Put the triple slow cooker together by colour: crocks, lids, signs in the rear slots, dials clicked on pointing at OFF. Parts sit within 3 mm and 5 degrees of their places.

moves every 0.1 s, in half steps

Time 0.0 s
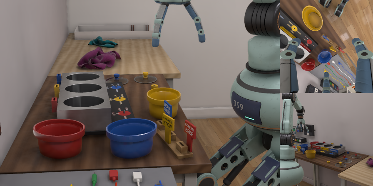C520 R521549500500600500544500410142t500418647i571541647m429541647e584455551

Rt500501500i499500500m501500500
R501504504t500505500i496498500m504498500
R500512510
R498528523t500503501i497498501m503498501
R498544535t500510503i486492504m514492504
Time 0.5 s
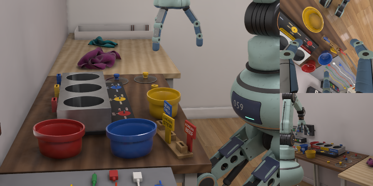C520 R521553503500600500544500410138t500423647i567539647m433539647e584455551

R496558547t500503501i494497502m506497502
R495568554t500511502i485491503m515491503
R496574560t500495498i506503498m494503498
R496576561i508504497m492504497
R496576561
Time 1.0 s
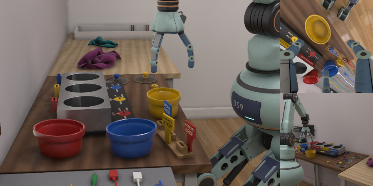C520 R520572518500600500544500410131t500425647i563536648m437536648e581456551

R496574560
R495570556
R496562549
R498546539
R498530525
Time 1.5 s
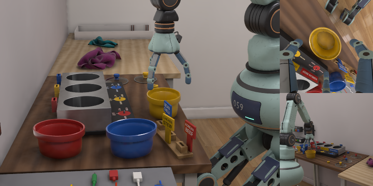C520 R519588531500600500544500410137t500423647i566538647m434538647e572460550

R498514512
hold
R500500500
hold
Rt500501500i499500500m501500500
R500504500t500505500i496498500m504498500
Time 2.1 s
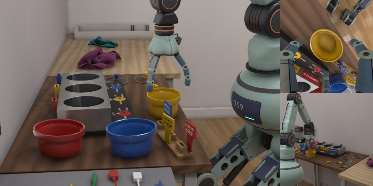C520 R518590532500600500544500410136t500424647i565538647m435538647e571460549

R500508500
R500516502t500504500i497498500m503498500
R499526504t500502500i497498500m503498500
R499532504t500502500i497498500m503498500
R500534502t500497500i497498500m503498500
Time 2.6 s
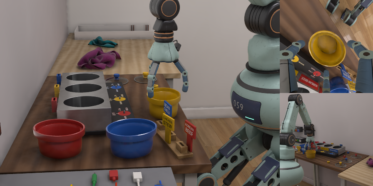C520 R518596533500600500544500410123t500430647i560534647m440534647e567462548

R500528500i497498500m503498500
R500520500500498500500i497498500m503498500
R500510500i496498500m504498500
Rm500501500
Rt500504500i499500500m501500500
Rt500512501i490494501m511494501
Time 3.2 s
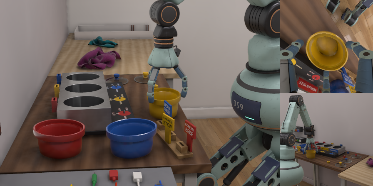C520 R518599533500600500545500410121t500427647i557533647m442533647e564464547

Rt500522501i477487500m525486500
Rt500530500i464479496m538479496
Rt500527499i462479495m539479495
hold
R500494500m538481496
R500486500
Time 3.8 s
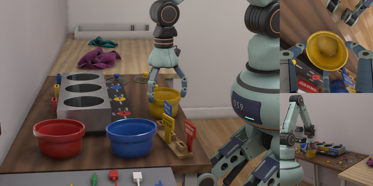C520 R518599533500600500545500411111t500436648i555531647m444530647e564464547

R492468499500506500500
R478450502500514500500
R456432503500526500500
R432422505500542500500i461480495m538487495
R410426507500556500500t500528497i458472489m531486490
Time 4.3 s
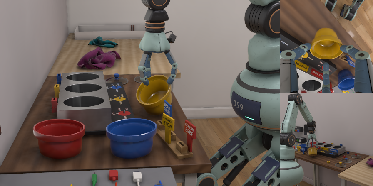C520 R509585533500600500526500403058t500454648i530519646m475515645e568461550

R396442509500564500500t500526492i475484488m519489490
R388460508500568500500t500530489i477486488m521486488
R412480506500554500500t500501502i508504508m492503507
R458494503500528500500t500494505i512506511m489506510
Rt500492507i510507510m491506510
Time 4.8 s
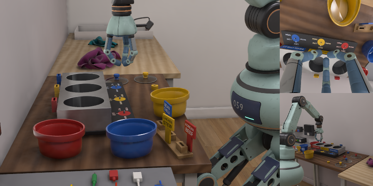C520 R487576535501600500478500403022t500475645i514507643m485508643e558467550

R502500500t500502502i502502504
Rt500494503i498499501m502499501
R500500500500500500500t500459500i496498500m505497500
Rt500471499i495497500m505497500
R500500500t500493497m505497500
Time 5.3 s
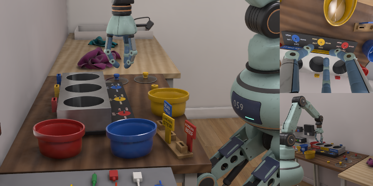C520 R487575535500600500477500403042t500446649i514508647m486508647e559467550

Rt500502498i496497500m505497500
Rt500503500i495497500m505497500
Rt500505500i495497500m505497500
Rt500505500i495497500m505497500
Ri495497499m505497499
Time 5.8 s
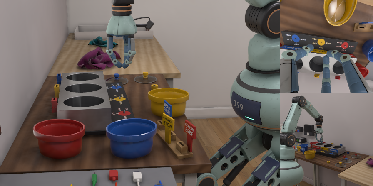C520 R487576535500600500477500403026t500454647i508504647m493504647e559467550

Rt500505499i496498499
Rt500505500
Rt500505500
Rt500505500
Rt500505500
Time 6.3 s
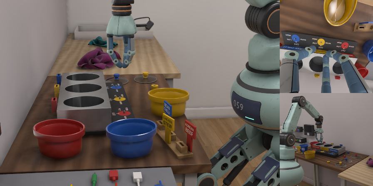C520 R487576535500600500477500403020t500461647i507503647m493503647e559467550

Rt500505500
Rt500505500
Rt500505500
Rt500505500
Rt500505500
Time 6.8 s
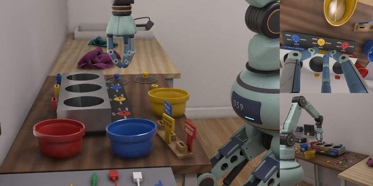C520 R487576535500600500477500403015t500468647i507503647m493502647e559467550

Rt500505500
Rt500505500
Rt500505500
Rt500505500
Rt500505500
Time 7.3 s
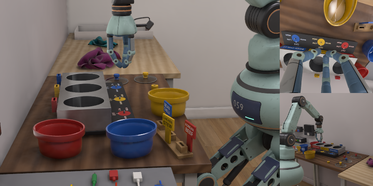C520 R487576535500600500477500403010t500476647i507503647m493502647e559467550

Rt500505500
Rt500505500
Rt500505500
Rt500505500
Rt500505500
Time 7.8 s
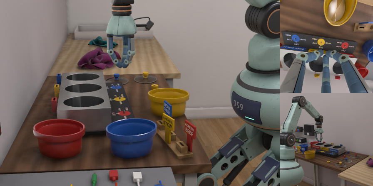C520 R487576535500600500477500403005t500483647i507503647m493502647e559467550

Rt500505500
R502502500500502500500t500497500i509506499m491506499
R514506500500508500500t500484500i519512499m481512499
R529512501500518500500t500472500i524514500m471518500
R553522501500536500500t500468500i533519500m467520500
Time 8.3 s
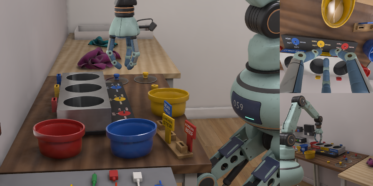C520 R490577535500600500471500404034t500473647i521512646m479512647e560466550

R577534500500552500500t500462500i536521500m465521500
R599542500500564500500t500460499i538522499m464521499
R608546503500570500500t500472499i527516499
R600542502500566498500
R584536502500558498500t500495499
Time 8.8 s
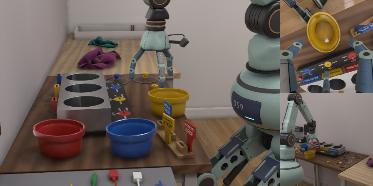C520 R514588536500600500424500435136t500424647i566538647m434538647e570460550

R559526500502540498500t500498500
R536516500502524498500
R516506499500512500500
Rt500501500
R500500500
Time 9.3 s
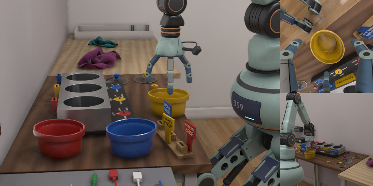C520 R524592535500600500412500453139t500422647i567538647m433539646e573459550

hold
R500502500t500505500i496497500m505497500
R500508500
R500516500500498500500i496498500
R500526500t500503500i496498500m504497500
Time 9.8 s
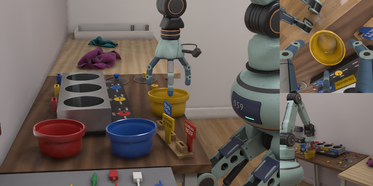C520 R524594535500600500412500452128t500428647i562536647m438536647e571460550

R500534500500498500500i496498500m504497500
R498530500t500502500i496498500m504497500
R500520500t500503500i496498500m505498500
Rt500503500i496498500m505498500
Rt500503500i496498500m501500500
Rt500503500i499500500
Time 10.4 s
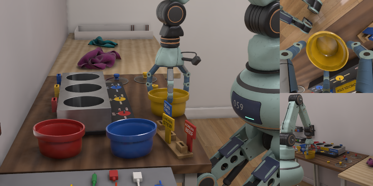C520 R523600535500600500412500452117t500433647i557533646m442533646e566463548

Rt500504500
R500500500
Rt500504500i491495501m509495501
Rt500515501i477486500m524486500
Rt500527499i463478496m537479496
Rt500529499i461478495m539478495
Rm539480495
hold
R500498500
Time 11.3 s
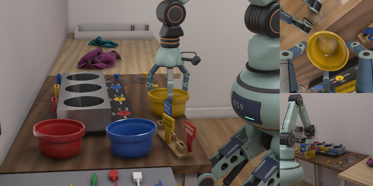C520 R523600535500600500412500452111t500437647i556532647m445531647e566463548

R500492500i461478494
R500486500
R500482500
R500482500
R500484500t500528498m539482495
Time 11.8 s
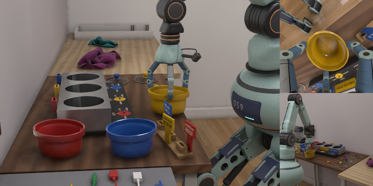C520 R523597535500600500412500452111t500437647i556532647m445530647e568461549

hold
hold
R498494500
R486486500
R468476501498498500500
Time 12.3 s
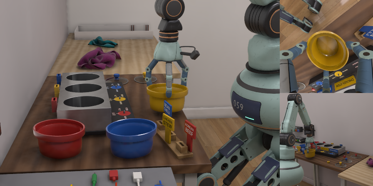C520 R521595535500600500412500452111t500437647i556532647m445531647e569461549

R440456504498496500500
R415438504500494500500
R397426505500492500500
R389426504500492500500
R383436505500492500500i461479495m539483495
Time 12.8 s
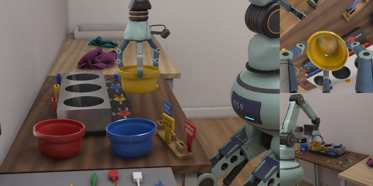C520 R496578537501600500416501446111t500437647i556532647m445531647e565463551

R377448506500492500500
R371468505500492502500
R371484505500492502500
R381496503500492502500
R395500505498492502500
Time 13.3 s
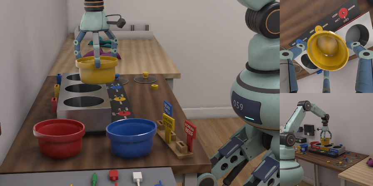C520 R464573539502600500420502440111t500438647i556532647m445532647e545477550

R425506502499494504500
R456508501
R480504499
hold
R500496500
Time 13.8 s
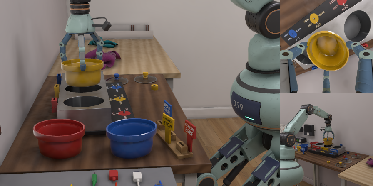C520 R455575539500600500421500438111t500438647i556532647m445532647e537486550

hold
R500498500
R500502500
R500510500i460480495m539483495
R500520500
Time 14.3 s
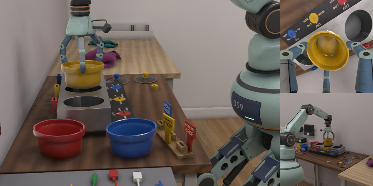C520 R455577539500600500421500438111t500438647i556532647m446532647e537486550

R500532500
R500540500
R500544500
R500540500
R500534500
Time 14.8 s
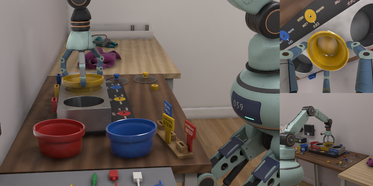C520 R455589539500600500421500438111t500438647i556532647m446532647e534490549

R500524500
R502514500
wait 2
R500502500t501519500i469484498m530487498
R500500500t500507501i489495501m510496501
Rt500499500i501501500m499501500
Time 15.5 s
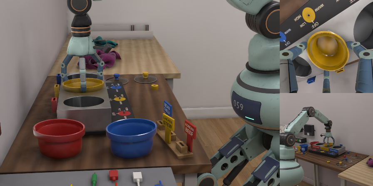C520 R455592539500600500421500438113t500437647i557533647m444532647e532492549

Rt500497500i503502500m497502500
Rt500495500i504502500m496502500
Rt500493500i505503500m495503500
Ri503502500m497502500
Rt500498500i499500500m498501500
Ri498499500
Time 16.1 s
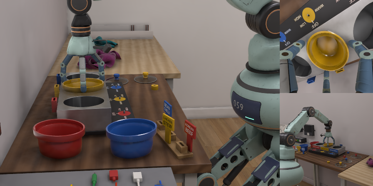C520 R455592539500600500421500438125t500430647i561535647m439535647e533492549

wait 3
R500498500
R502494500
R502488502
R506476501
R508468501
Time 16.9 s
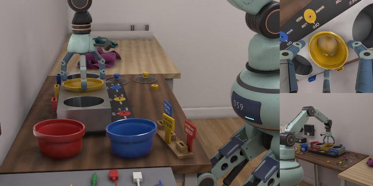C520 R455589539500600500421500438124t500430647i560535647m439535647e534490549

R506470501
R504480501
hold
R500498500
hold
hold
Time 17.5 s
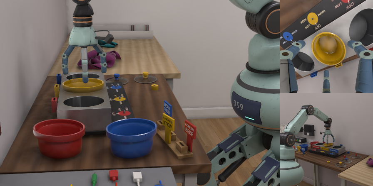C520 R457584539500600500421500438124t500430647i560535647m439535647e536487550

B504500500
B517499500
B532497500
B543496500
B545496500
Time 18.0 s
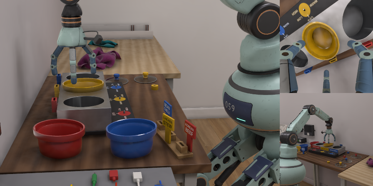C520 R446584535500600500421500438124t500430647i560535647m439535647e525487545

B537497500
B522498500
R504496501500500500500
hold
hold
